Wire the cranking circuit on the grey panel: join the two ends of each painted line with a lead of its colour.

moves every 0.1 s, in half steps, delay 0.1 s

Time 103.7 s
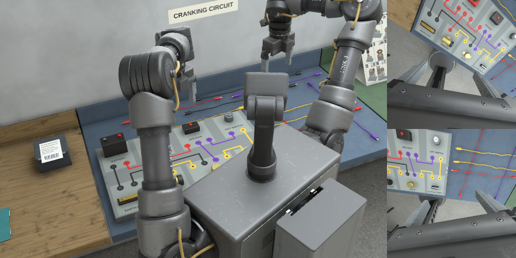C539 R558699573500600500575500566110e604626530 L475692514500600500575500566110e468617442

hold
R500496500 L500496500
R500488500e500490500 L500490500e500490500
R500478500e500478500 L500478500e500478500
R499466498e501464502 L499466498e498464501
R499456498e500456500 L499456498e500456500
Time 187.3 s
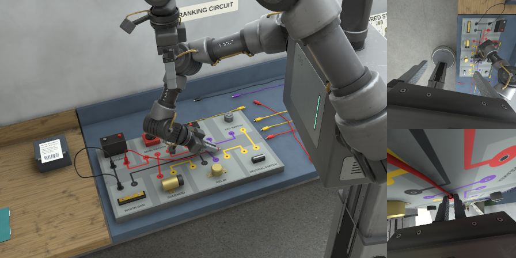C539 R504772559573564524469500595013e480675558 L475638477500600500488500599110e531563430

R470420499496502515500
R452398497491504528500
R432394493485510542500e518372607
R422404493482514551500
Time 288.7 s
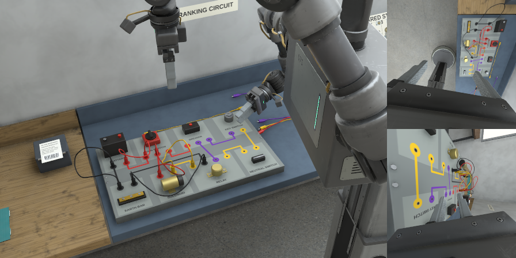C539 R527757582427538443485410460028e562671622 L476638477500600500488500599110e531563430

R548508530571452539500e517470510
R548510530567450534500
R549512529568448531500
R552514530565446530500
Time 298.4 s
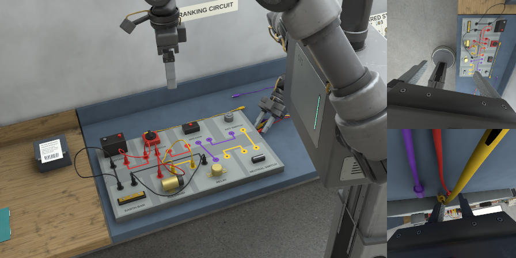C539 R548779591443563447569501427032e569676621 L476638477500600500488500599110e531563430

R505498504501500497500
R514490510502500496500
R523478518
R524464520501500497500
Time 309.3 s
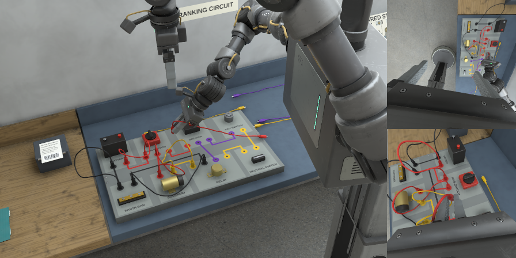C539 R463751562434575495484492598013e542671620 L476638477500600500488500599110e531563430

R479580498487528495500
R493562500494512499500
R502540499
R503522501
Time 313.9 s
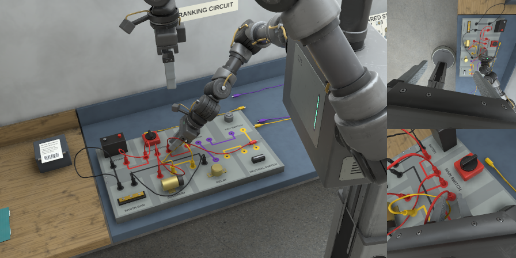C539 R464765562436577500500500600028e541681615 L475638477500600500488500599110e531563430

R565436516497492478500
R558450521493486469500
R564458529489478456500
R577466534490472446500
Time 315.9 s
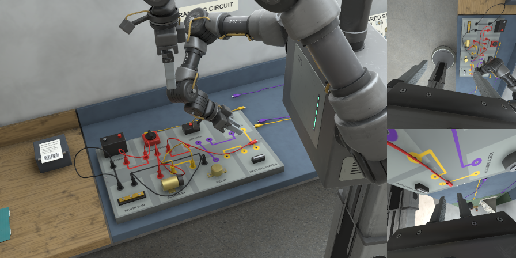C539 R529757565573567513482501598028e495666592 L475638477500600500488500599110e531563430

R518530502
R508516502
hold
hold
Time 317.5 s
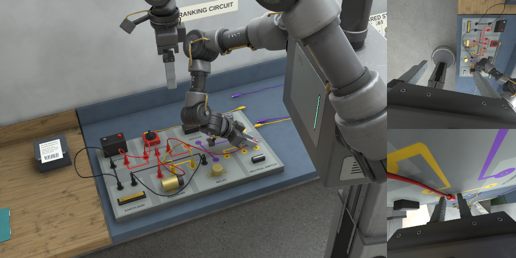C539 R540773566573564523470500595028e495678585 L475638477500600500488500599110e531563430

hold
hold
hold
hold
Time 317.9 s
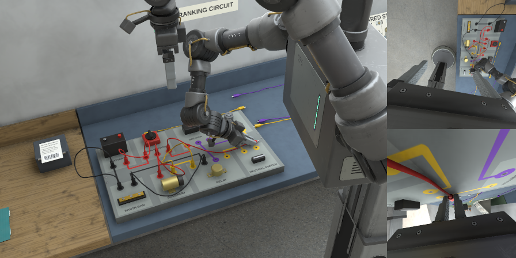C539 R540773566573564523470500596013e495678585 L475638477500600500488500599110e531563430

hold
R498478501
R494454502499500503500
R478422503495498513500
R459406504489494527500e514404566
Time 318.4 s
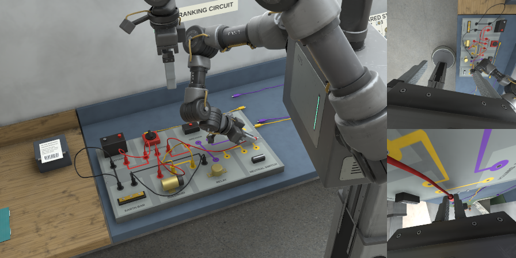C539 R538765567571567522470500595013e495672589 L475638477500600500488500599110e531563430

R437404504482494541500e530390579
R426418505480496548500
R415434508478502552500
R410448507477504555500
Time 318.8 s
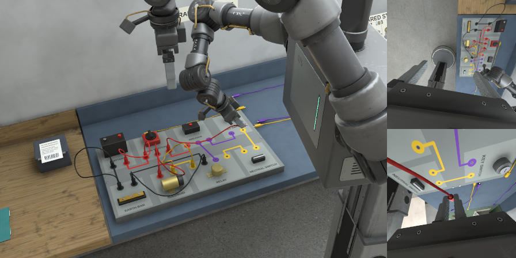C539 R527750567551585516467502594013e500657601 L475638477500600500488500599110e531563430

R408462508479508558500
R405470507481512560500
R404476506483518560500
R400480503486520564500
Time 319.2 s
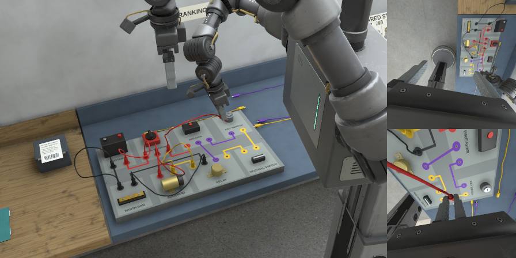C539 R509743569516599501472504596013e517647615 L475638477500600500488500599110e531563430

R400490503490522563500
R399498505492524562500
R400508503495524559500
R408516501499520554500
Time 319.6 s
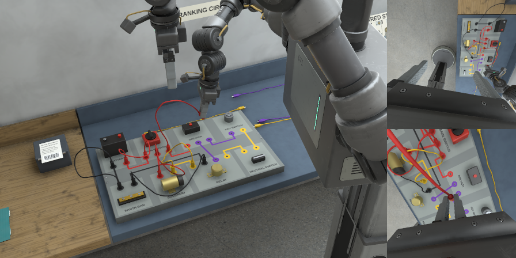C539 R490741570476597495485501599013e532646622 L476638477500600500488500599110e531563430

R427528497500516546500e499520496
R449538494501512536500
R473542492499508527500
R489546491498506521500
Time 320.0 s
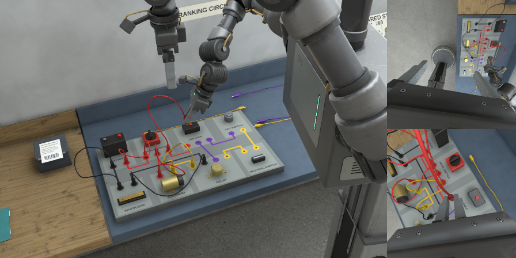C539 R477746569449586499496498600013e533649622 L475638477500600500488500599110e531563430

R500546493498504518500
R504548492497502517500
R505550494499502516500
R504552492497502514500
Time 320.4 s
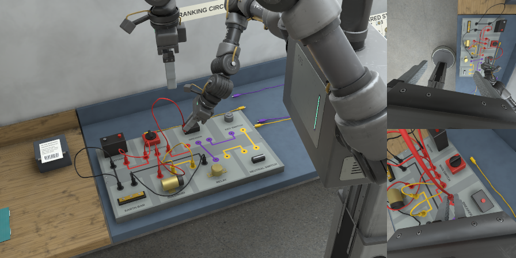C539 R476755568440580500499499600013e532656620 L476638477500600500488500599110e531563430

R505552494
R504550495
R502536496
R501522497
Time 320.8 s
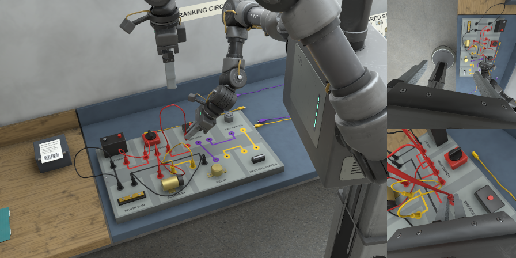C539 R477764568436577500500500600013e529665617 L475638477500600500488500599110e531563430

R502508499
hold
hold
hold
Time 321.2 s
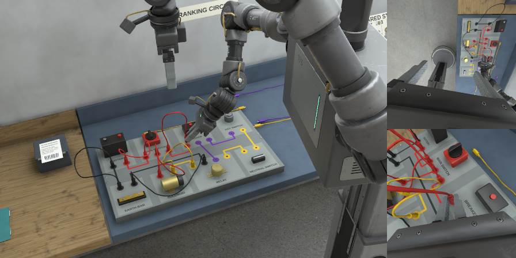C539 R477766567436577500500500600013e528667616 L476638477500600500488500599110e531563430

hold
hold
hold
R502508499
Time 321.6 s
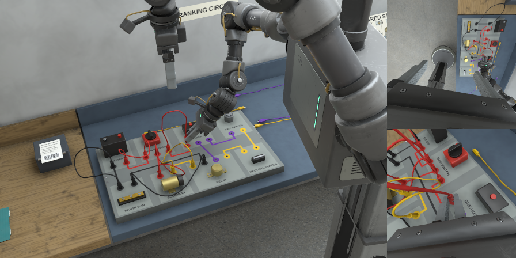C539 R477766567436577500500500600013e528667616 L475638477500600500488500599110e531563430

R502516499
R502518499
R500516500
R501514502
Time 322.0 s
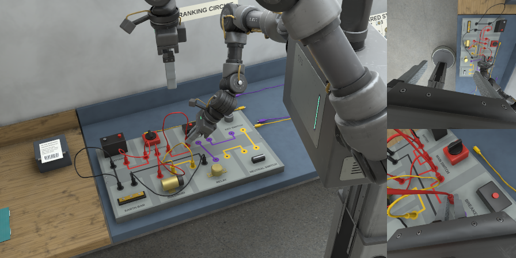C539 R477769567436577500500500600013e527669615 L475638477500600500488500599110e531563430

R500514500
hold
hold
R500508500
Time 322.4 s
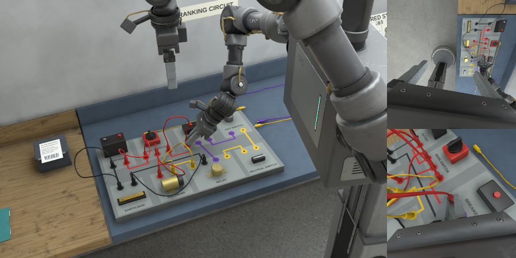C539 R477770567435576500500500600013e527670614 L476638477500600500488500599110e531563430

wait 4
R500514500
R500518500
R500522500
R500524500
R500522500
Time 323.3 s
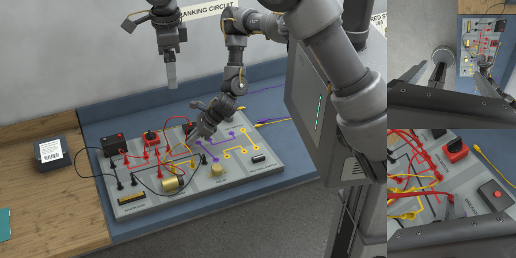C539 R477771567435576500500500600013e527672614 L476638477500600500488500599110e531563430

R500518500
hold
hold
R500512500
R500506500
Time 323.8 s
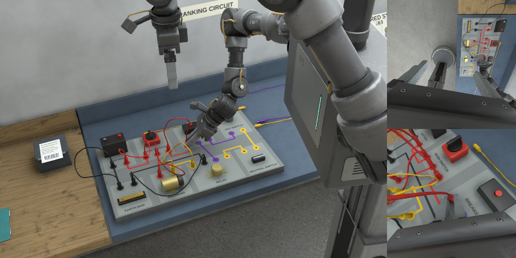C539 R477771567434575500500500600013e527672614 L476638476500600500488500599110e531563430

R500502500
R500498500
hold
hold
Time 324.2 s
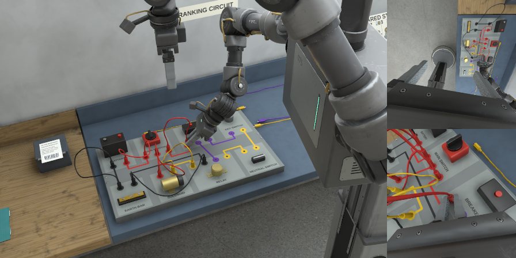C539 R477771567436577500500500600013e527671614 L475638477500600500488500599110e531563430

hold
hold
R500498500500500500518
hold
hold
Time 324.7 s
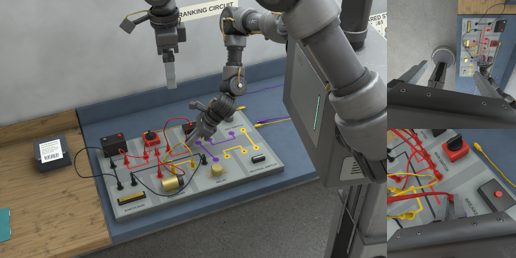C539 R477771567436577500500500600022e527671614 L475638477500600500488500599110e531563430

hold
hold
hold
R507492500
R523476501
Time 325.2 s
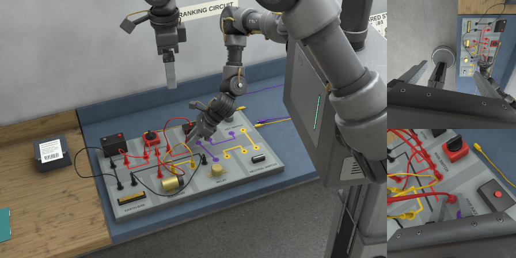C539 R477771567436577500500500600031e527671614 L475638477500600500488500599110e531563430

R547456509
R581440522
R605438539501498504500
R619450556502496506500
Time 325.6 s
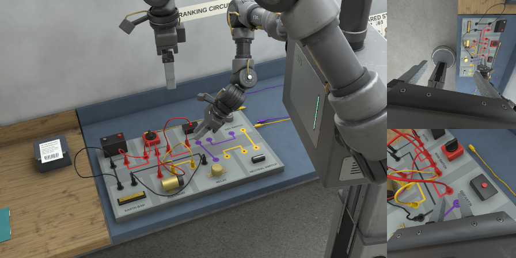C539 R488762570436577500500500600031e533667618 L475638477500600500488500599110e531563430

R622466571508494509500
R622482581515490507500e570478520
R618492586522488504500e558486513
R616500590529488499500e547488511
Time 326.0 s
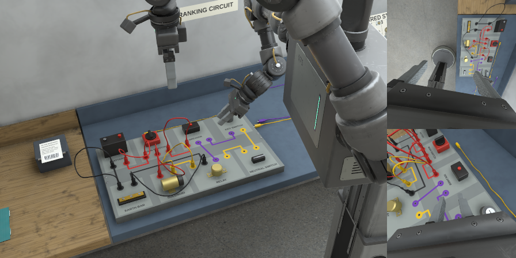C539 R511756583433574501495494600031e548661624 L476638477500600500488500599110e531563430

R614504591533490494500e538496505
R611508591534490489500e531498503
R611510593536492485500e529498504
R608512593537492479500
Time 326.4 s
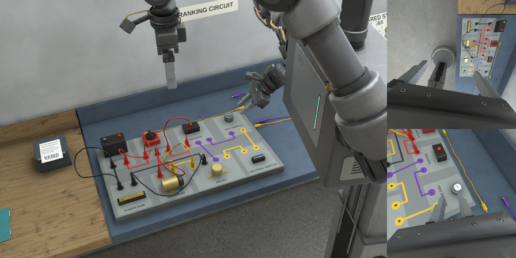C539 R532757601436576512487474596031e556659625 L476638477500600500488500599110e531563430

R607512594535492473500
R604510594534492469500
R601510593533494463500
R600510591531496457500
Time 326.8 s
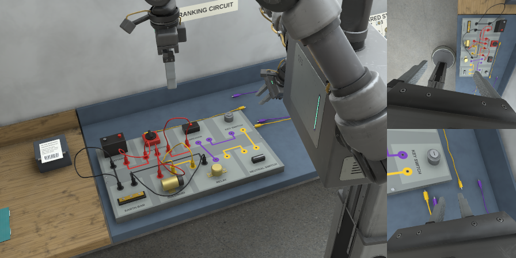C539 R553759619449582526475456586031e560657626 L476638477500600500488500599110e531563430

R597508591529496451500
R596506589527496447500
R590504584522496448500
R585502580518496449500
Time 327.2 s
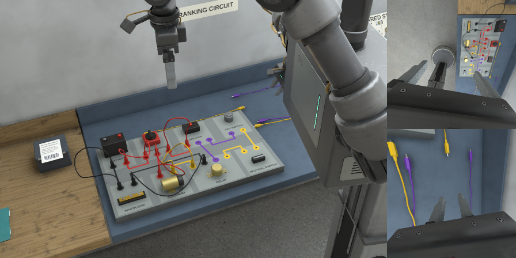C539 R573761638478588542455452576031e558648627 L475638477500600500488500599110e531563430

R578502577515498448500
R577502576512498448500
R580502576511498446500
R586502582509498443500
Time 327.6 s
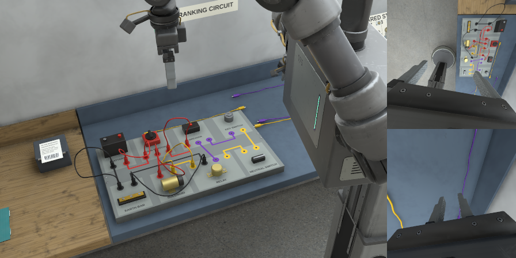C539 R586762651502587549441462571031e557643627 L476638477500600500488500599110e531563430

R590504588508500441500
R593506592506500442500
R595510595506500445500
R600514599505500448500
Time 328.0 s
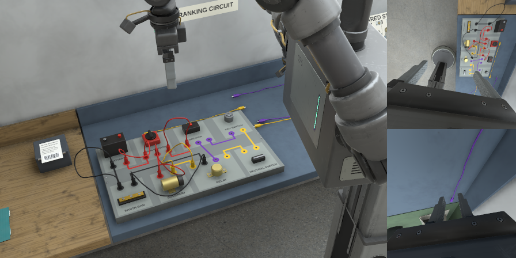C539 R603763667532579553429483569031e557647627 L475638477500600500488500599110e531563430

R595522595506502457500
R584530583506504469500
R568536563505506482500
R545536540503504491500
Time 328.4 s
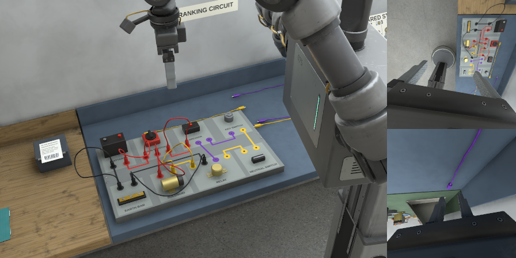C539 R622768687552566555428500569031e561670623 L475638477500600500488500599110e531563430

R524530520
R507520507
R501510502
hold
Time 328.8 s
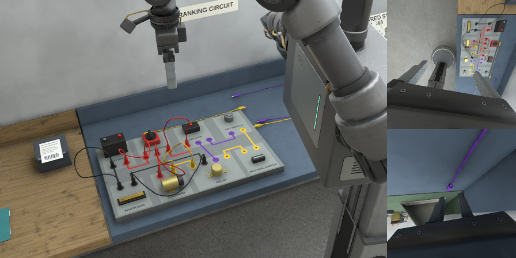C539 R625772689554564555428500570031e565677620 L476638477500600500488500599110e531563430

hold
hold
R508510504
R515520511
R522530514500502500500
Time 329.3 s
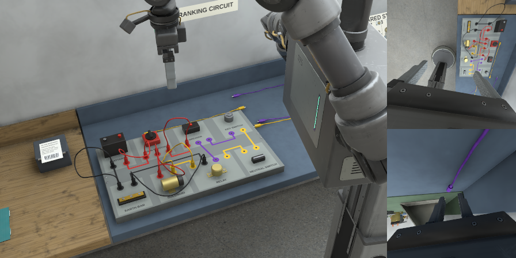C539 R625773690554564555428500570031e565678620 L475638477500600500488500599110e531563430

R521530517
R517530515
R514526513
R508516504
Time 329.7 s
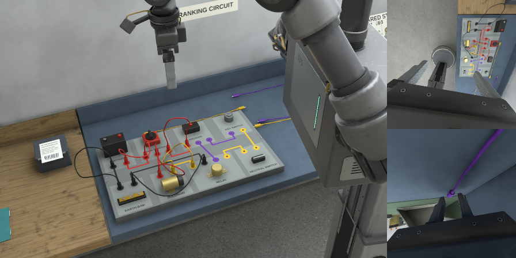C539 R629779693554564554429500571031e575692612 L476638477500600500488500599110e531563430

hold
hold
R500498500501500502469
hold
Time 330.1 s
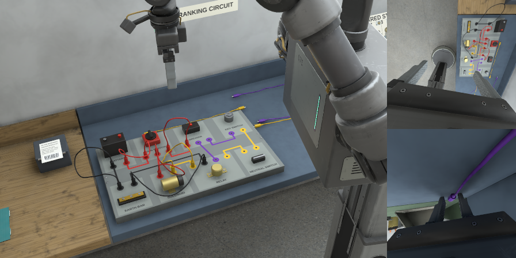C539 R630781693554564554429500571031e577694610 L476638477500600500488500599110e531563430

R500500500500500500500
hold
hold
hold
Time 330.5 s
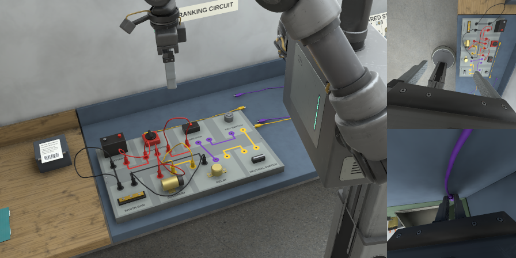C539 R630780694554564554429500571012e577694610 L476638477500600500488500599110e531563430

hold
hold
R499492498
R495484493
R483468485
